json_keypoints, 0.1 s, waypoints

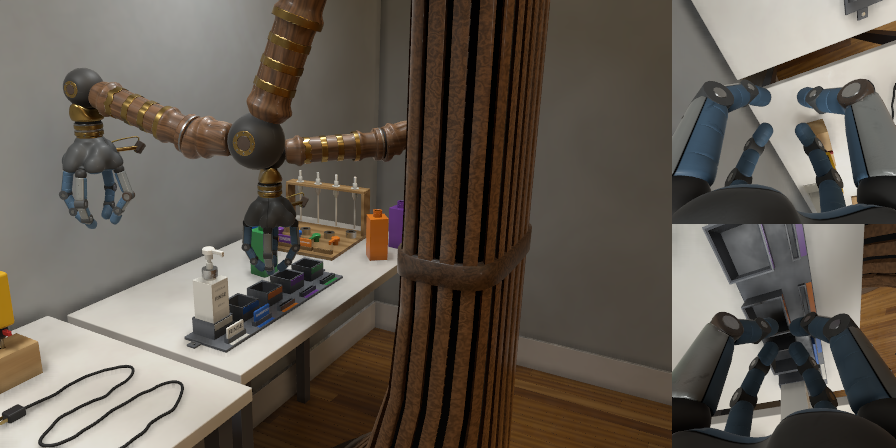R 369 56 115, 0 1 -100, -49 87 1, 26, tips 0 -23 179, 23 0 179, 0 23 179, -24 0 179. L 614 363 281, 0 -1 -100, -91 -43 0, 50, tips 0 35 178, 34 0 179, 0 -35 179, -35 0 179. Base. Camera -549 1271 698, 49 -82 -30, -86 -52 0
{"right": {"points": [369.5, 55.2, 234.5, 380.6, 36.2, 114.3, 357.7, 76.5, 114.8], "thumb": [0.0, -23.1, 179.2], "index": [22.6, 0.2, 178.9], "middle": [-0.2, 22.8, 179.3], "ring": [-23.5, -0.2, 179.2]}, "left": {"points": [613.9, 363.7, 400.7, 582.4, 348.2, 280.8, 645.7, 377.9, 280.6], "thumb": [0.0, 35.0, 178.5], "index": [34.5, 0.0, 178.6], "middle": [0.0, -34.5, 178.7], "ring": [-34.6, 0.1, 178.6]}, "base": [0.0, 0.0, 0.000]}

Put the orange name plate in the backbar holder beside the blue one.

{"right": {"points": [392.1, -0.4, 246.5, 399.3, -22.5, 126.5, 383.9, 21.9, 126.6], "thumb": [0.0, -22.3, 178.2], "index": [22.8, 0.3, 179.0], "middle": [0.5, 23.3, 178.6], "ring": [-23.6, -0.4, 179.6]}, "left": {"points": [614.6, 364.6, 400.1, 582.6, 348.8, 280.2, 646.4, 379.3, 280.0], "thumb": [0.0, 34.9, 178.5], "index": [34.6, 0.0, 178.4], "middle": [0.0, -34.7, 178.4], "ring": [-34.7, 0.0, 178.4]}, "base": [0.1, 0.3, 0.000]}
